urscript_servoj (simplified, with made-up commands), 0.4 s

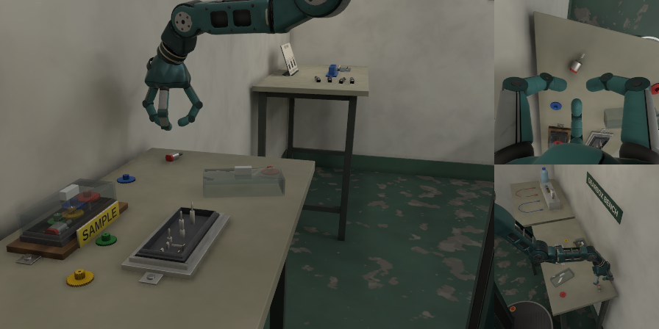R joints -1 25 62 -9 -47 -167, 587 -2 79, 0 0 -100, -99 15 0, 34, tips 0 -26 136, 22 13 136, -22 13 136. Torso joints 799. Base. Camera 37 798 315, 39 -86 -32, -91 -41 1
servoj([-0.0211, 0.4365, 1.0775, -0.1505, -0.8239, -2.9133])
rq_move(197)
set_thumb([0.000, -0.026, 0.136])
set_index([0.022, 0.013, 0.136])
set_middle([-0.022, 0.013, 0.136])
set_torso([0.799])
set_base([0.000, 0.000, 0.0000])

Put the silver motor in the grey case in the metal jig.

servoj([-0.0192, 0.4377, 1.0745, -0.1434, -0.8232, -2.9201])
rq_move(196)
set_thumb([0.000, -0.025, 0.136])
set_index([0.021, 0.012, 0.136])
set_middle([-0.021, 0.012, 0.136])
set_torso([0.797])
set_base([0.000, 0.000, -0.0003])
